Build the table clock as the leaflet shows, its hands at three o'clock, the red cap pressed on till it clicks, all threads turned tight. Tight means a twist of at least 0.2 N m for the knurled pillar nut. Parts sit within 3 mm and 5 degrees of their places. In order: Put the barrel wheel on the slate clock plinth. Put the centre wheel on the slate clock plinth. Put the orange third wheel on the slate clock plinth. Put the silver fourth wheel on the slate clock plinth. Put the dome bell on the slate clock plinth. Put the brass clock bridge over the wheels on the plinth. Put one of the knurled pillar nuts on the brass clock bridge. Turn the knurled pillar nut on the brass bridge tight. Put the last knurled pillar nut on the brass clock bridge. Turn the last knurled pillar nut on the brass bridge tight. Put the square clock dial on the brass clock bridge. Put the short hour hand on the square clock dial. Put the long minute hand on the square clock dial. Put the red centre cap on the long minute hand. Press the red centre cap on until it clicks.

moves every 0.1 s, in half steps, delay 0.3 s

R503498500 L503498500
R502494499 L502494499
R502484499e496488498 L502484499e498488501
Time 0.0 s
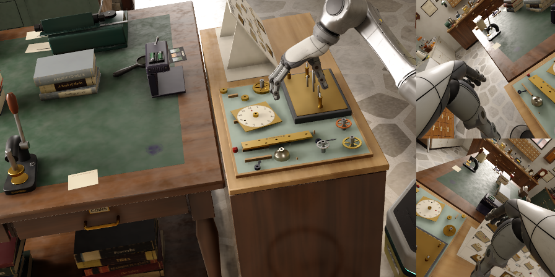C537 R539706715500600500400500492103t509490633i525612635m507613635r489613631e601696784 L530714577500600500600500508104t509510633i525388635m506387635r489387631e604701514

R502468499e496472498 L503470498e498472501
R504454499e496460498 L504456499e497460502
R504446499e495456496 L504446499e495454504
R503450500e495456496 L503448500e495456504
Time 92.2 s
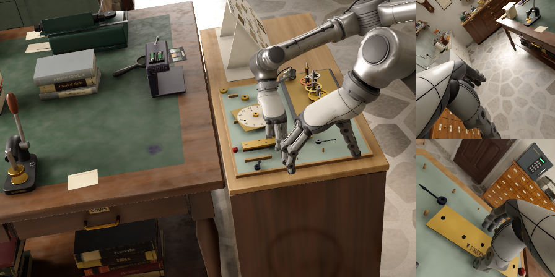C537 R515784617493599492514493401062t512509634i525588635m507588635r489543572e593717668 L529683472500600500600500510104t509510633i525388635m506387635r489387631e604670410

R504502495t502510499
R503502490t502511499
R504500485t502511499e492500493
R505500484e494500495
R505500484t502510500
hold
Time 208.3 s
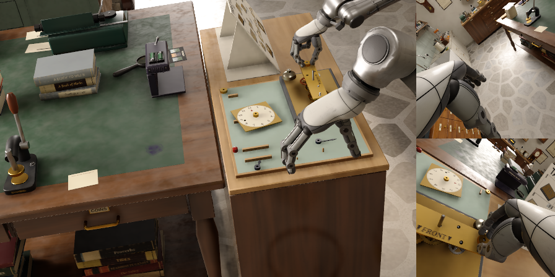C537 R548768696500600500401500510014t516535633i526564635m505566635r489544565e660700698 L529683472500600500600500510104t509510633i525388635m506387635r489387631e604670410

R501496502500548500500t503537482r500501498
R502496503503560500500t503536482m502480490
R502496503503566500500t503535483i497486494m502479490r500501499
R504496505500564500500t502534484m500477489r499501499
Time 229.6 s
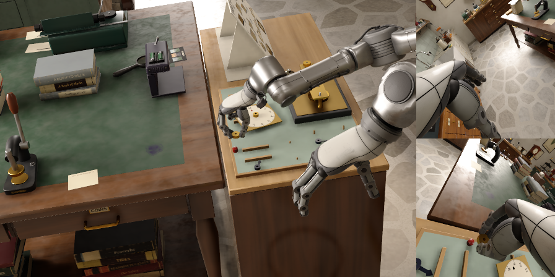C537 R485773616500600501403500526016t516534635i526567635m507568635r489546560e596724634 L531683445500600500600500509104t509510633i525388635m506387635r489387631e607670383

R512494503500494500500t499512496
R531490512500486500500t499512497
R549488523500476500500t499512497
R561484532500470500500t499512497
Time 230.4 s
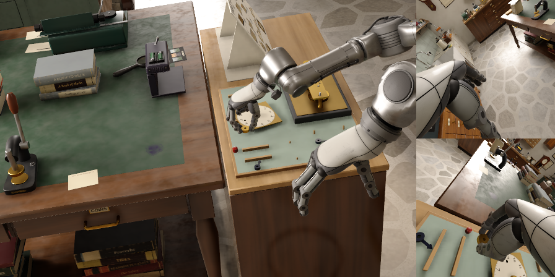C537 R496771621499600501400499506016t516534635i526567635m507568635r489546560e609719648 L531683445500600500600500509104t509510633i525388635m506387635r489387631e607670383

R568482534497466500500t499512497
R571484535499464498500t498512497
R569482533499464498500t498512496m500493497
R569482533499466498500t498512496
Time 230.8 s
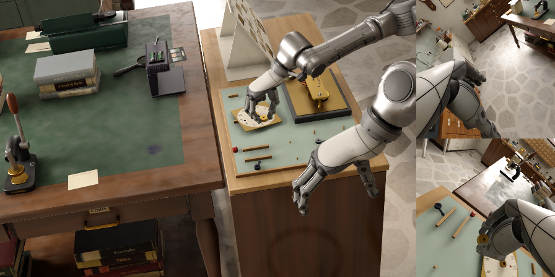C537 R510768629499600501402499480017t516534635i525567635m507568635r489546560e622709660 L531683445500600500600500509104t509510633i525388635m506387635r489387631e606670383

R568484534499466498500t498512496
R568484534499464498500t498512497
R568482532499464498500t498512497
R569482533500466497500t498512497
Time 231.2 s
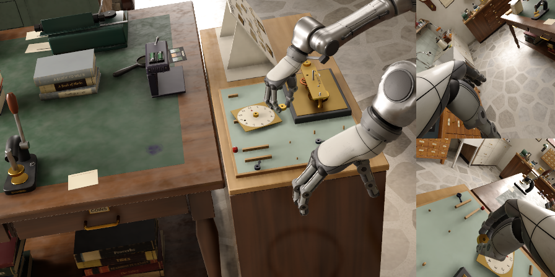C537 R525765636499600501411499455017t516534635i525567635m507568635r489546560e633695667 L531683445500600500600500509104t509510633i525388635m506387635r489387631e606670383

R569484533500466497500t498512497
R568488532499464498500t498512497e528470507
R560494528499468498500t498512496
R545504521499476498500t498512496i500496499
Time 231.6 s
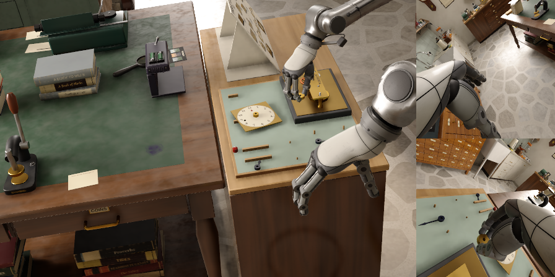C537 R540762644499600501426500433017t516534635i525567635m507567635r489546560e642685670 L531683445500600500600500509104t509510633i525388635m506387635r489387631e606670383

R530508513499484498500t498512496
Rt498512497
R506498501500498497500t498512497
Rt498512497
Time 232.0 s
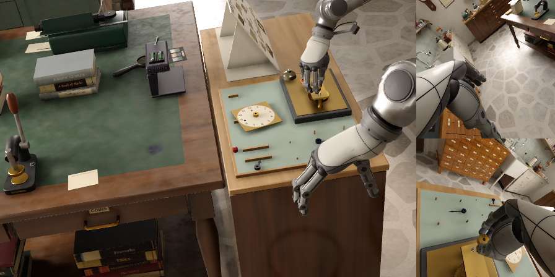C537 R551762649499600500442499419016t516534634i526567635m507567635r489546560e646682671 L531683445500600500600500509104t509510633i525388635m506387635r489387631e606670383

Rt498512497
Rt498512497e503516500
R502498499t498512497e504542499
Rt498512497e513562498
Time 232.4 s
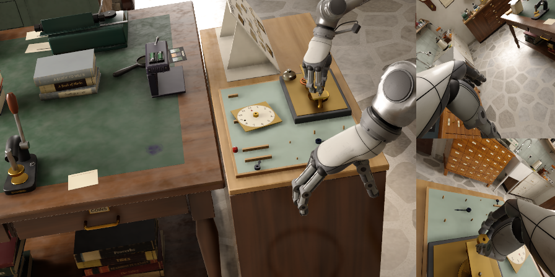C537 R552763650500600500443500418016t516534635i526566635m507567635r489546560e645682671 L531683445500600500600500509104t509510633i525388635m506387635r489387631e606670383

Rt498512497e511572494
R503498498t498512496e510580490
Rt498512496e506570488
Rt498512497
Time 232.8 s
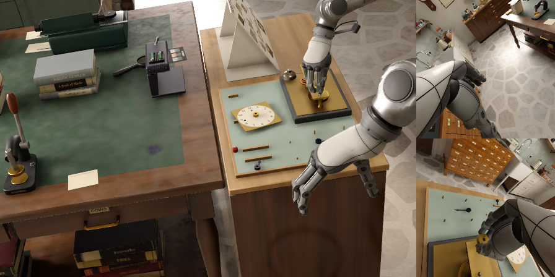C537 R552763650500600500443500418016t516534635i526566635m507567635r489546560e649694671 L531683445500600500600500509104t509510633i525388635m506387635r489387631e606670383

Rt498512497
Rt498512497
Rt498512497
Rt498512497
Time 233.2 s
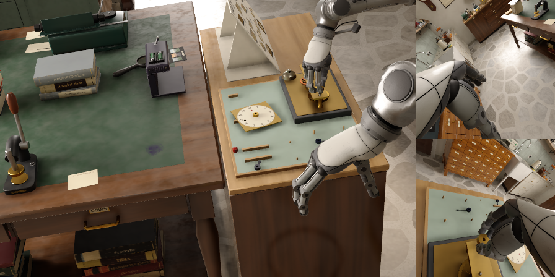C537 R552763650500600500443500418016t516534635i526566635m507567635r489546560e650702669 L531683445500600500600500509104t509510633i525388635m506387635r489387631e606670383

R503500500t498512497
R504504505t498512496
R505506506t498512496
R504510505t498512497
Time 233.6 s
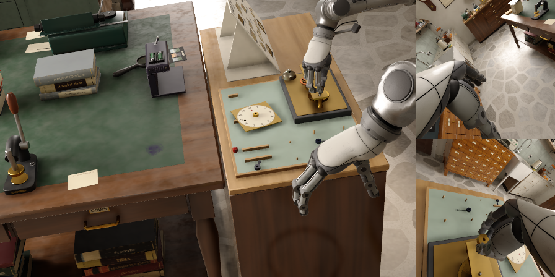C537 R552763650500600500443500418016t516534635i526566635m507567635r489546560e650702669 L531683445500600500600500509104t509510633i525388635m506387635r489387631e606670383

R503512500t498511497
R502510499t498512497
R502506499t498512497
Rt498512497
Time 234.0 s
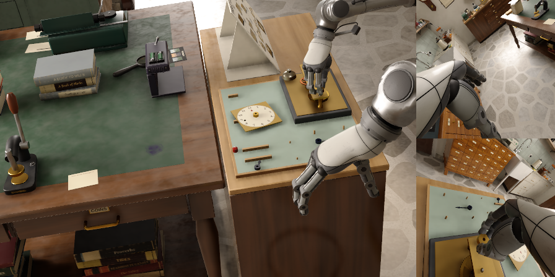C537 R552766651500600500443500418017t516534635i526566635m507567635r489546560e650704669 L531683445500600500600500509104t509510633i525388635m506387635r489387631e606670383

Rt498511497
R502500499t498511497
Rt498511497
R502498499500512500500t498511497
R502498499500534500500t498511497
R503500500500560500500t498511497
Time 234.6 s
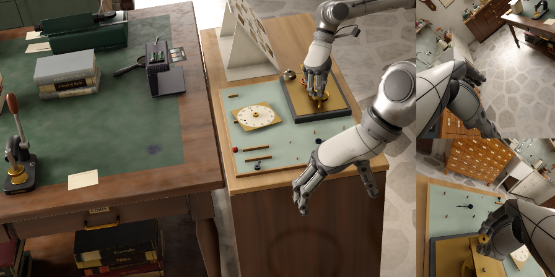C537 R552767651500600500443500418016t516534635i526567635m507567635r489546560e650704669 L531683445500600500600500509104t509510633i525388635m506387635r489387631e606670383

R503500500500580500500t498511497e551492505
R504500499501590502500t498511497e552524496
R503500498501594502500t498511496
R500500497500596503500t498510496e526594471
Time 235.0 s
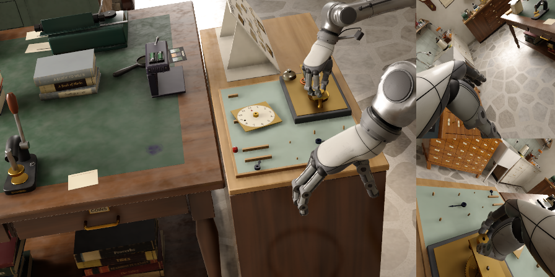C537 R552767651501600500419501441016t516535635i527567635m507567635r489546560e658702670 L531683445500600500600500509104t509510633i525388635m506387635r489387631e606670383

R500500497501602504500t498510497
R502498499501606502500t498511497
R500498500503608500500t498511498
R499498498503606500500t498511497i498495499
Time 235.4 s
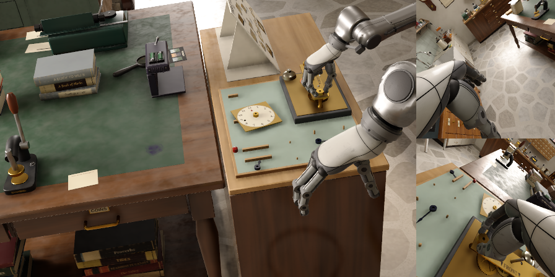C537 R552767651501600499400501508016t516534634i526567635m507566635r489546560e664719664 L531683445500600500600500509104t509510633i525388635m506387635r489387631e606670383

R499498498503590500500t498512497m500496498
R500498500502570499500t499510497i499496499m500497499
R502496499502540499500t499504499i500499499m500499499
Rt500501500i501501500m500501500
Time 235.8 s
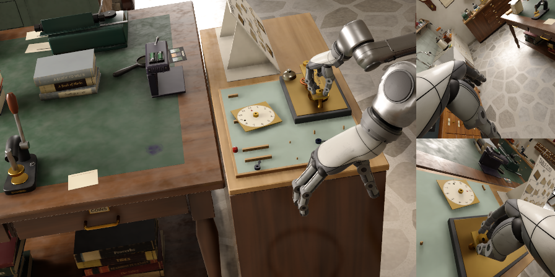C537 R552767651499600499436500577016t516533635i526566635m507565634r489546560e652737654 L531683445500600500600500509104t509510633i525388635m506387635r489387631e606670383

R502496499t500499500i500501500
R502494499500498500500i500501500m500501500
R502496499500480500500t500499500i500501500m500501500
R502498499500456500500t500498500i500503500m500503500
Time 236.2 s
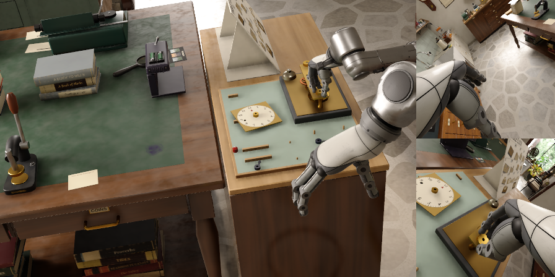C537 R552767651499600500457500590018t515532635i527567635m507566634r489546560e646740651 L531683445500600500600500509104t509510633i525388635m506387635r489387631e606670383

R503496500500430500500t499494499i500506500m500507500r500499503e557450540
R503496500500410500500t499492499i500507500m500509500r500499506
R504496499498402501500t499495499i499505500m500506500r500499506
R504498499498400501500t500499500m500502501r500499506
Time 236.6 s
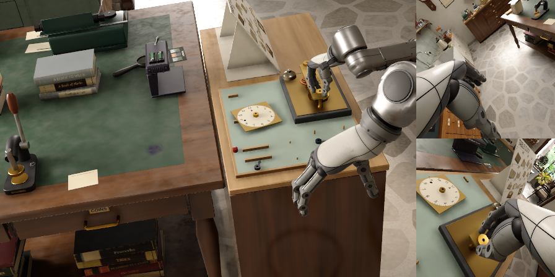C537 R552767651500600500437500578023t515530635i526570635m507569634r489546560e654734656 L531683445500600500600500509104t509510633i525388635m506387635r489387631e606670383

R502498499500400503500m500500501r500499505
R502496499497400502500r500499504
R501496502496404501500e472390533
R502494503498408501500
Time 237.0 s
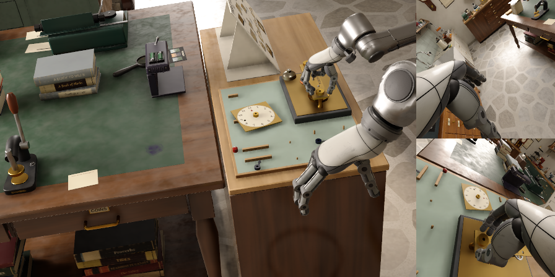C537 R552767651501600501401501514035t514524634i526576635m507576635r489544568e664715666 L531683445500600500600500509104t509510633i525388635m506387635r489387631e606670383

R501494502498408501500e444484502
R500492500498402501500
R499494496497398500500
R501494494497400500500
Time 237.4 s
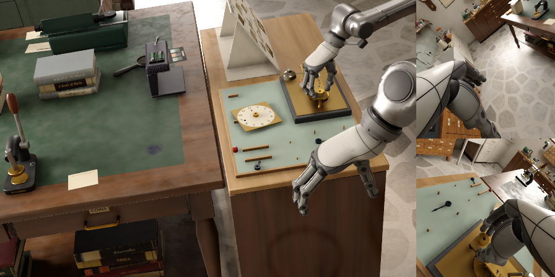C537 R552767652501600502417502445034t514525634i525576635m507576635r489544571e656699670 L531683445500600500600500509104t509510633i525388635m506387635r489387631e606670383

R502494496499400498500
R502494496500400497500
R502494496500412497500
R502496496500432497500
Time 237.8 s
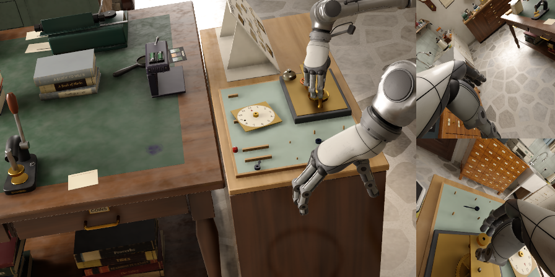C537 R552767651498600501477500403034t514525634i525576635m507576635r489544571e638706666 L531683445500600500600500509104t509510633i525388635m506387635r489387631e606670383

R503496498500458497500
hold
R502498499502496499500
hold
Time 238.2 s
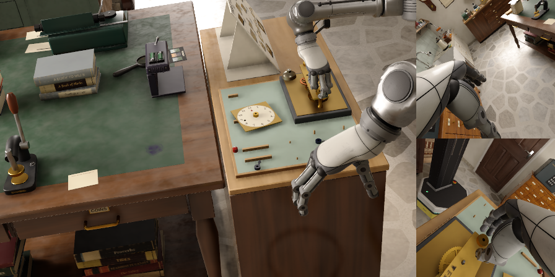C537 R552767651499600499535500407034t514525634i525576635m507576635r489544571e624708661 L531683445500600500600500509104t509510633i525388635m506387635r489387631e606670383

Rt500501500m500499500
Rt501504500i500496500m500495500
Rt501505500m500495500e493490500
Rt501505500i500496500m500495500
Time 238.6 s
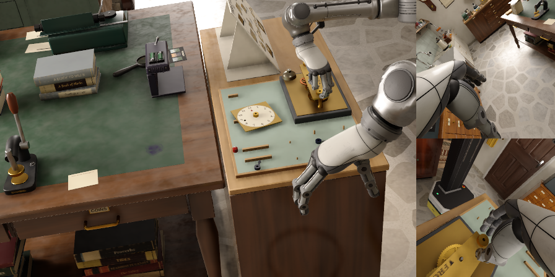C537 R552767651499600500539500408034t514525634i525576635m507576635r489544571e623708661 L531683445500600500600500509104t509510633i525388635m506387635r489387631e606670383

Rt501504500i500495500m500495500
Rt501504500m500495500
Rt501504500i500495500m500494500
Rt501504500i500495500m500500499
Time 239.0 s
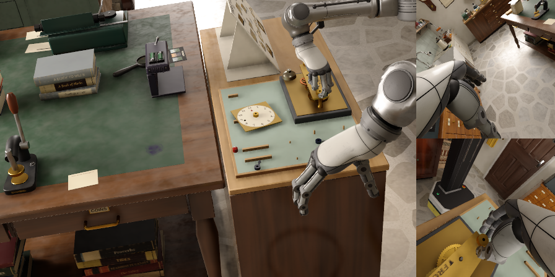C537 R552767651500600500539500408024t515530634i525571635m507570636r489544571e623707661 L531683445500600500600500509104t509510633i525388635m506387635r489387631e606670383

Rt500502500i500499500m500498499
Rt500506498i499498499m500496498r500500499
Rt501507497i499497498m500494498r500500497
Rt501508498i499495499m500493498
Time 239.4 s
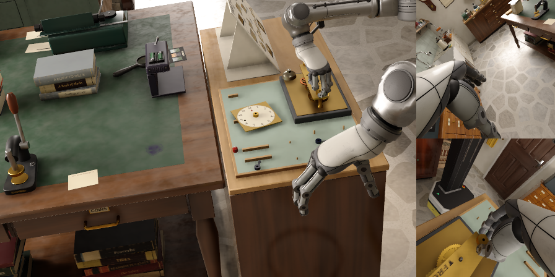C537 R552766651500600500539500408018t516533634i526568636m507568636r489544571e623707661 L531683445500600500600500509104t509510633i525388635m506387635r489387631e606670383

R503498498t500508498r500500497e493490500
Rt500508498r500500497e493490500
R502500499500502500500t501509498r500500497
R502500499500518500500t501509498r500501497
R502500499500538500500t501509498m499494498r500501497
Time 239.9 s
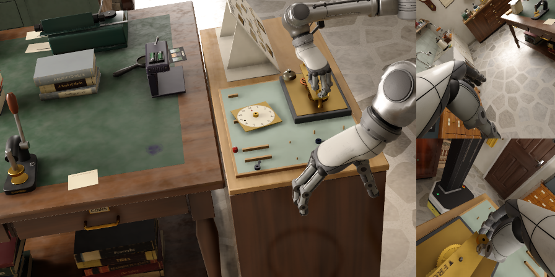C537 R552767651500600500539500408017t516534634i525567636m507567636r489544567e623705661 L531683445500600500600500509104t509510633i525388635m506387635r489387631e606670383

R503500500500564500500t501510497i499495498r500501497
R503500500501586502500t501511497m499493498r500501497
R503500500500596503500t501511497i499494498
R503500500498598501500t501511497r500501498e592478524
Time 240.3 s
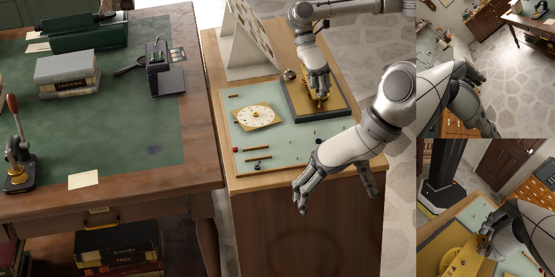C537 R552767651500600500512500401016t516534634i526567636m507566636r489545563e629704664 L531683445500600500600500509104t509510633i525388635m506387635r489387631e606670383

R503500500498600501500t500511497r500501499
R503500500501600502500t500511497
R503500500502590503500t500510497
R502500499501578504500t500510497
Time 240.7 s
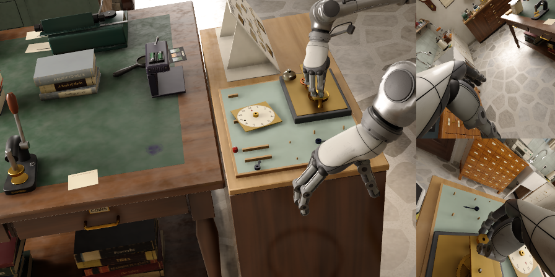C537 R552767651501600500441501419015t516535634i526567635m506566636r489546560e648698670 L531683445500600500600500509104t509510633i525388635m506387635r489387631e606670383

R502500499498570504500t500510497
R502500496500572503500t500510497m500495497
R502500496500582503500t500511497
R502500499500592503500t500511497
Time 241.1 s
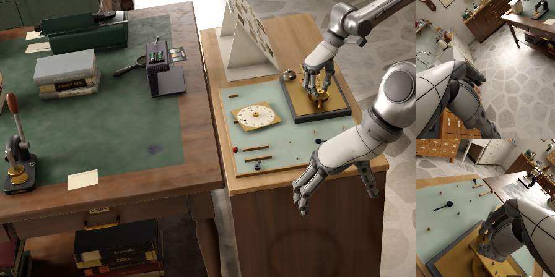C537 R552767651501600500405501468015t516534634i526567635m506565636r489546560e657687672 L531683445500600500600500509104t509510633i525388635m506387635r489387631e606670383

R502498499501598502500t500511497
R500498497503600500500t500511497m500495498
R499498498503600500500t500511497
R500498500503588500500t500511497
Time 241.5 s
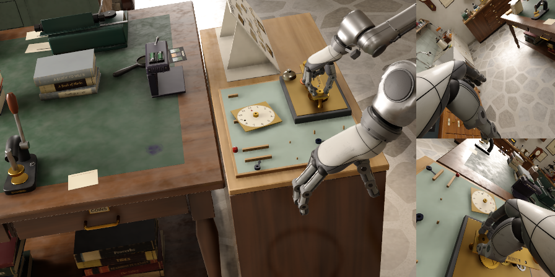C537 R552767651501600499406501534016t516534634i526567635m506565635r489546560e661711668 L531683445500600500600500509104t509510633i525388635m506387635r489387631e606670383

R502498499503568500500t500511497
R502498499502544499500t500505499i499498500m500498500
R502496499t500501500i500501500m500501500
R502496499502504499500t500499500
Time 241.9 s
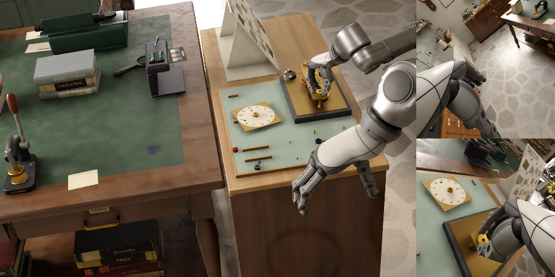C537 R552767651499600500446500584016t516533634i526566635m506565635r489546560e650727660 L531683445500600500600500509104t509510633i525388635m506387635r489387631e606670383

Ri500501500
R502496499500486500500t500499500i500501500m500501500
R502496499500464500500t500499500i500502500m500502500e528468521
R503498500500438500500t499495500i500505500m500507500r500499501
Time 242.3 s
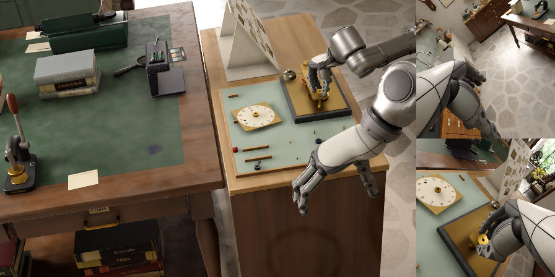C537 R552767651500600500453500588019t515532634i526568636m506566635r489546560e648729658 L531683445500600500600500509104t509510633i525388635m506387635r489387631e606670383

R503498500500416500500t499493500i500507500m500511500r500498505
R503496500498404501500m500508500r500499506
R503496500500402503500t500498500r500499506e541402535
R502496499500402503500m501500500r500499506
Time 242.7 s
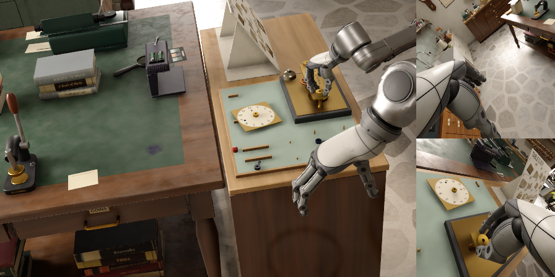C537 R552767651501600501420501559030t515527634i526573636m506573635r489545562e657718665 L531683445500600500600500509104t509510633i525388635m506387635r489387631e606670383

R502496496497404502500
R502496499496412501500r500499503e456368515
R501494504498424501500e451410504
R501492504498432501500e462482499
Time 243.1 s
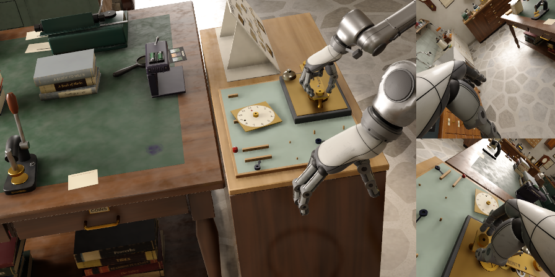C537 R552767650501600501401501489035t514525634i526576636m507577635r489544570e660693671 L531683445500600500600500509104t509510633i525388635m506387635r489387631e606670383

R501494502498426501500e474556495
R502494496497412500500
R502494496499402498500
R501496494499400498500
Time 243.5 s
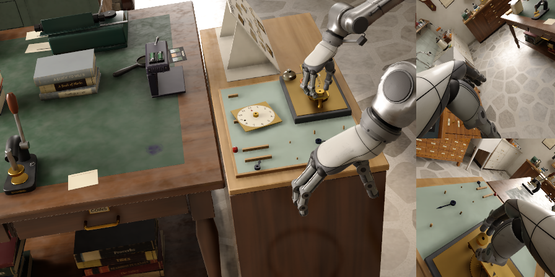C537 R552767652500600501422501437035t514525634i526576636m507577635r489543571e653687672 L531683445500600500600500509104t509510633i525388635m506387635r489387631e606670383

R501496494499400498500
R501496494500400497500
R501494494500412497500
R500494497500430497500
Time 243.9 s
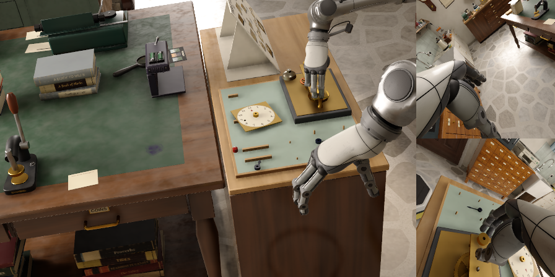C537 R552767652499600500486500401035t514525634i526576636m507577635r489543571e637701667 L531683445500600500600500509104t509510633i525388635m506387635r489387631e606670383

R503496498500456497500
R503496498502482499500
R503496498502496499500
hold
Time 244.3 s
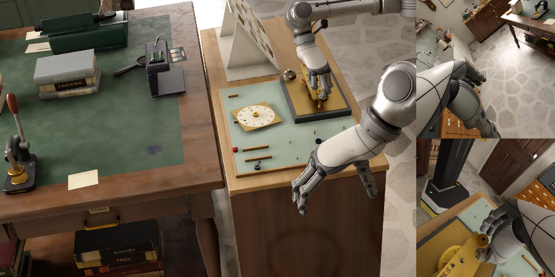C537 R552767651499600499537500407035t514525634i526576636m507577635r489543571e624705662 L531683445500600500600500509104t509510633i525388635m506387635r489387631e606670383

hold
hold
hold
hold
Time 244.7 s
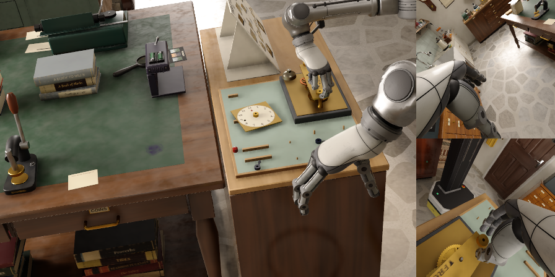C537 R552766651500600500539500408035t514525634i526576636m507577635r489543571e623705661 L531683445500600500600500509104t509510633i525388635m506387635r489387631e607670383

hold
R503498498t500503500i500497500m500498500
Rt501505500i500494500m500495500
Rt501505500m500495500
Rt501505500i500494500m500495500
Rt501504500i500494500m500495500
Rt501504500i500494500m500495500
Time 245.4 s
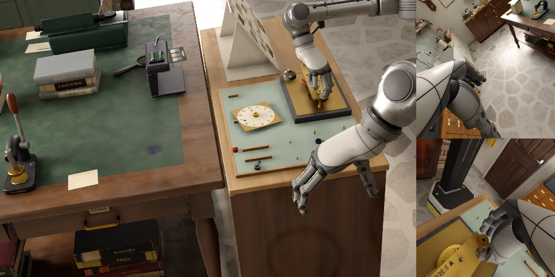C537 R552767651500600500539500408027t515529634i526572636m507573635r489543571e623705661 L531683445500600500600500509104t509510633i525388635m506387635r489387631e606670383

Rt500502500i500499500m500495500
Rt500499500m500497500
Rt500505499i499495499m500498499
Rt501510497i499493498m499497498r500500497
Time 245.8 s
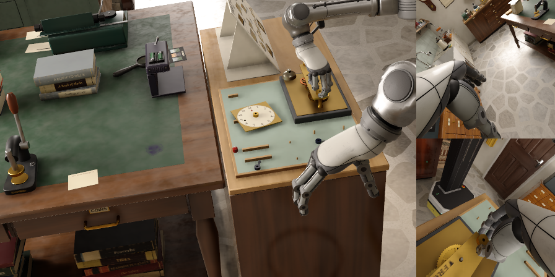C537 R552767651500600500539500408019t515532635i526567636m507567636r489543571e623705661 L531683445500600500600500509104t509510633i525388635m506387635r489387631e606670383

Rt501508498
R502500499t501508498r500500497
Rt500508498r500500497
Rt500508498r500500497
R502500499500504500500t500509498m500497499r500501497
